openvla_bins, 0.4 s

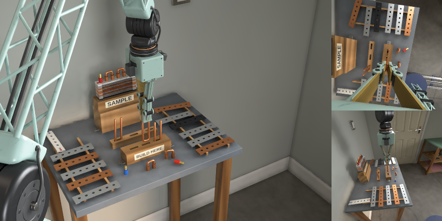R -70 15 1523, 0 85 53, 50 46 -73, 7. Base. Camera 1795, -1 -85 -53

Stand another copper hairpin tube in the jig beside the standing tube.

129 136 133 128 128 128 0 128 128 128
